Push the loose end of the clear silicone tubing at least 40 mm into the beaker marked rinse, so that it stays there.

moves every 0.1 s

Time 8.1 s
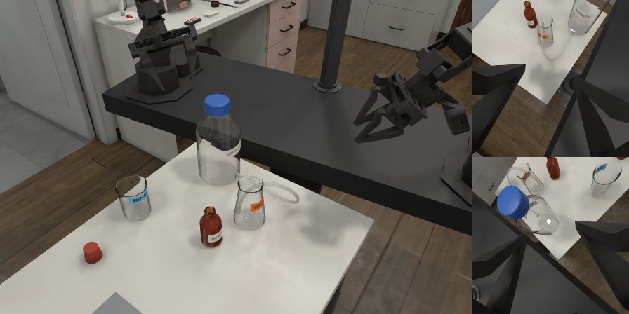C538 R470598435532580450407519470066 L557598387445583505525511596066

R500495499498500499479 L499495500500500502500
R501494492498497499500
R502493481496492499500
R503493468494486499500 L499495499
R504492457493482499500
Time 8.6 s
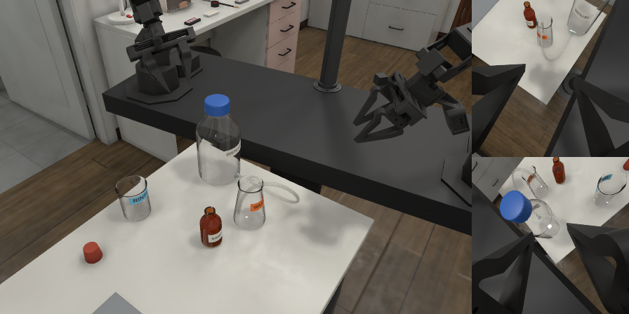C538 R471598430538579451411517459045 L557598387445583505525511596066

R505492452493480498500
R505491450493479497500
R506491450493479497500
R505490450493479497500
R506490450493479498500
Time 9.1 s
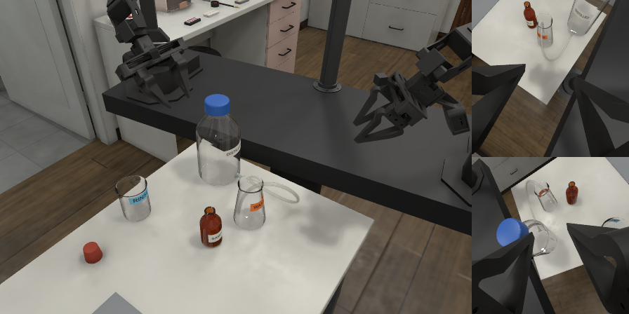C538 R473597414551575458426514435045 L557598387445583505525511596066

R507489450493478498500
R510491450493478498500
R514494452493477498500
R524501455493478498500
R536509459493478498500
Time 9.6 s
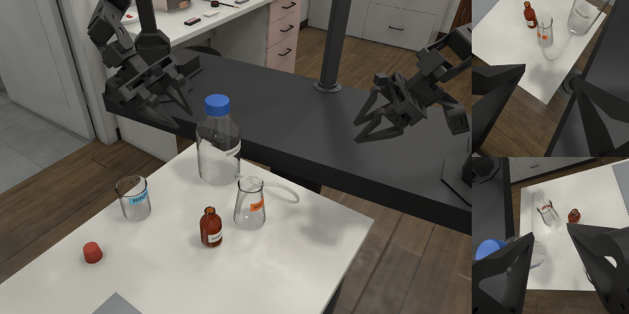C538 R478596394565571471452508413045 L557598387445583505525511596066

R549517467493480498500
R559524475494482498500
R563527481494484498500
R565527484494485498500
R563525486494486498500
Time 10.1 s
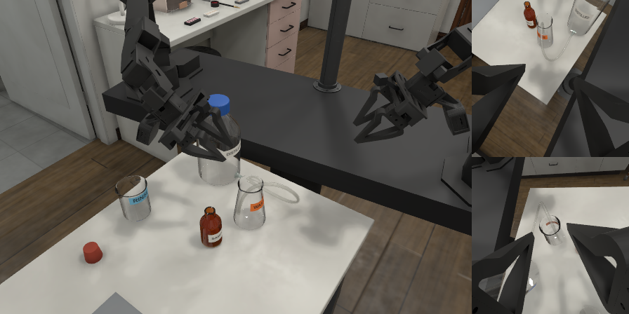C538 R500609386571568483474503404045 L557598387445583505525511596066

R560522488494487498500
R552518489495489498500
R543513490495491499500
R531506492496494499500
R519500495497496499500
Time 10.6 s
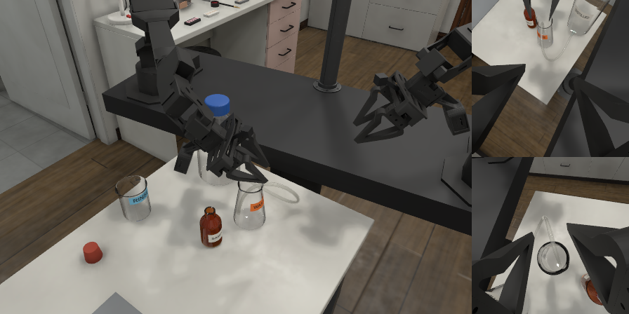C538 R516617383573567489485500401045 L557598387445583505525511596066

hold
hold
R504492498
R507495498
R512501497499499498500
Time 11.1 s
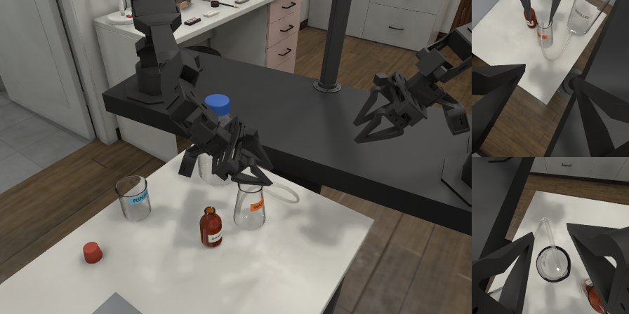C538 R518619383573567491487500401045 L557598387445583505525511596066

R517505496499500497500
R520508495
R520507496499501497500
R518504496499500497460
R513499496499500497460
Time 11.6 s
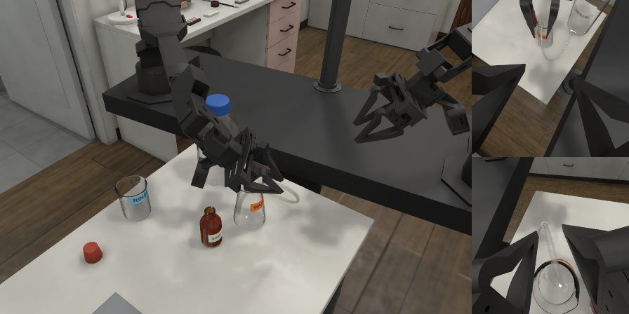C538 R524625382575566492487502401018 L557598387445583505525511596066

R508495496498500498467
hold
R504490497
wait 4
R505479499
R506466500
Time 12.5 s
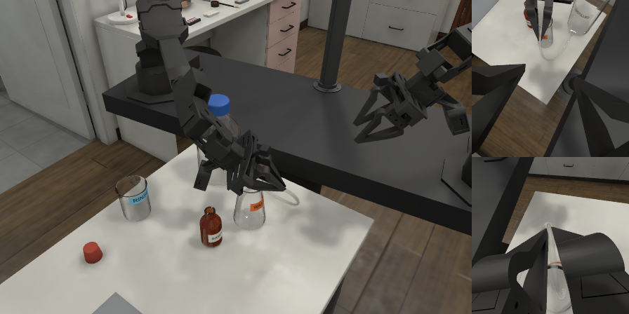C538 R524626382575566492487502401006 L557598387445583505525511596066

R508450503497499499500
R510433506495498499500
R511415509493497499500
R509402512491496499500
R495406515490495499500
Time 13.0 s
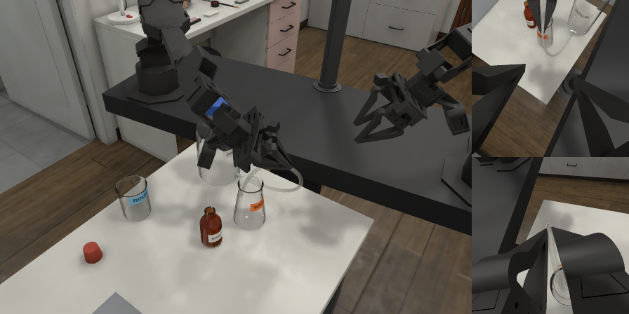C538 R527612385573568495489504401006 L557598387445583505525511596066

R476420517489494500500
R455440515488494500500
R439459513489494500500
R430473511491495500500
R428480510492496500500
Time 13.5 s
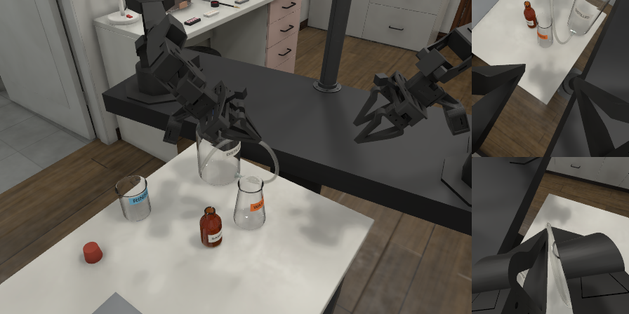C538 R509603390572569496499496400006 L557599387445583505525511596066

R429483511493497500500
R431485512493497500500
R436486512493497500500
R443487511
R453486509494498499500
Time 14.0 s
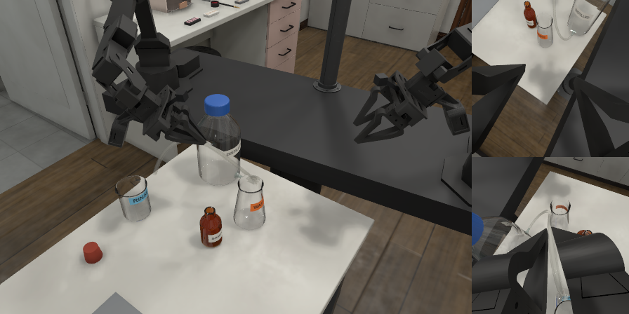C538 R484607393571570497504493400006 L557599387445583505525511596066

R464485507494499499500
R477482505
hold
hold
hold
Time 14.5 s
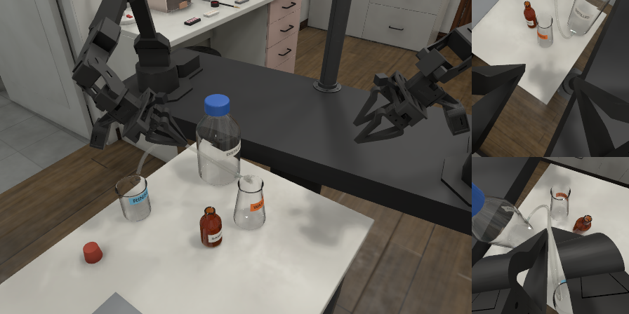C538 R476608394571570497504492400006 L557599387445583505525511596066

R498485500496498500500
R497492498498497500500
R496501496500496500500
R495510494501496500500
R493518495501498499500
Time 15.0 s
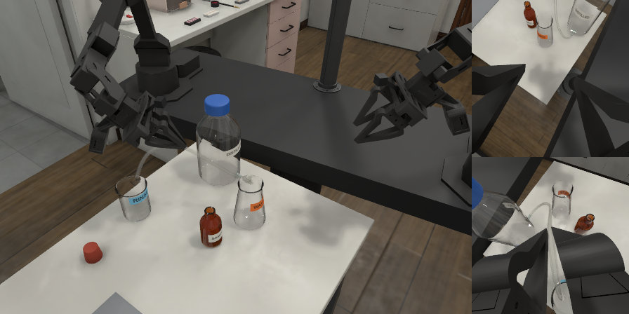C538 R476611394571570502508494401006 L557599387445583505525511596066

R491519496
R490517493499501498500
R489518490
R488517486500502497500
R486516483
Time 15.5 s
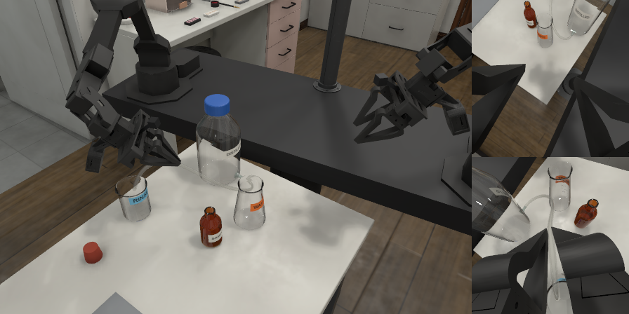C538 R472620392572569502508495400006 L557599387445583505525511596066

R486513481498502497500
R486512482
R487511483498502498500
R488509485498502498500
R491505489
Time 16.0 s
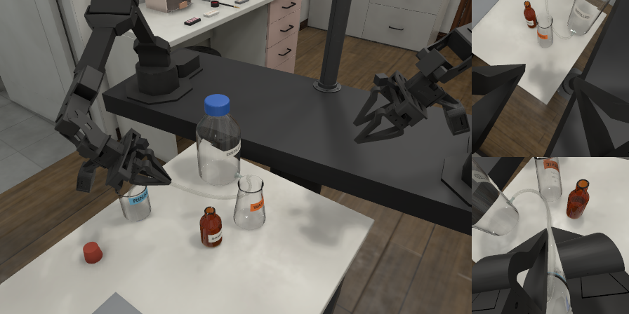C538 R467627386574567501506495400006 L557599387445583505525511596066

hold
hold
hold
R499491495497500499528
R499490496
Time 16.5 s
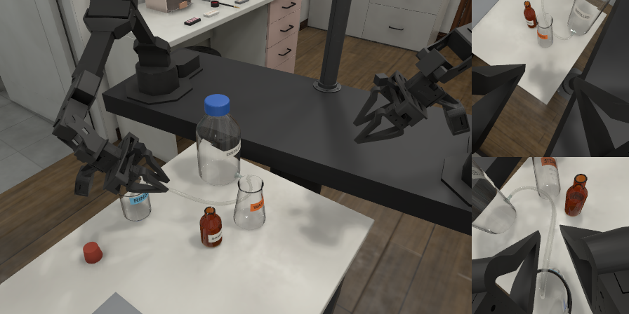C538 R467628386574567501505495400027 L557599387445583505525511596066

R499489496
R499485497
R496474497
R492460498
R484443498
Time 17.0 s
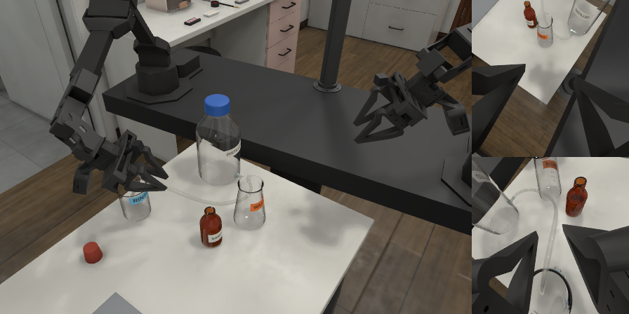C538 R466626386575566502505498400034 L557599387445583505525511596066

R476427497
R468414496
R462411497493500501532
R461416499
R464425500
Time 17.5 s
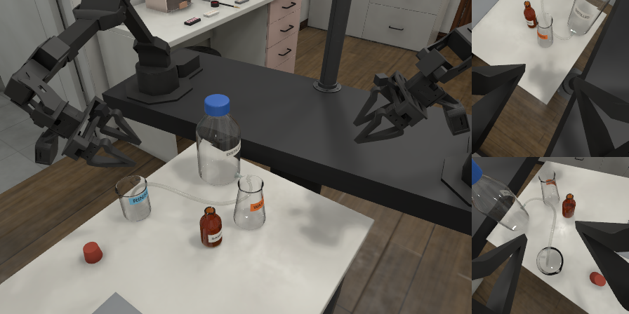C538 R454605385575566503505498400066 L557599387445583505525511596066

R475442501
hold
R494476501
hold
hold
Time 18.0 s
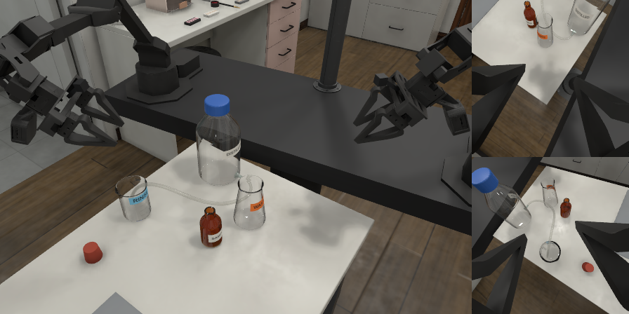C538 R449596386574567501506496400066 L557599387445583505525511596066

hold
hold
R500486500
hold
hold
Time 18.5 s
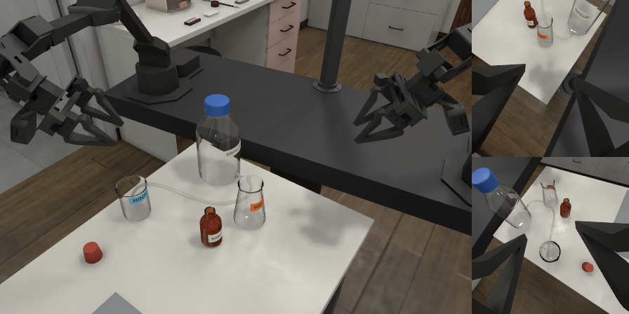C538 R449596386574567501506496400066 L557599387445583505525511596066

hold
hold
hold
hold
hold
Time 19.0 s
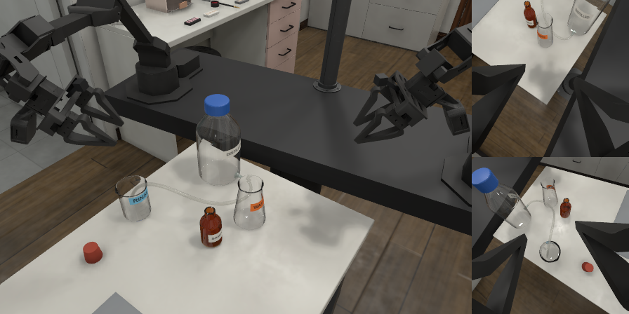C538 R449596385574567501506496400066 L557599387445583505525511596066

done
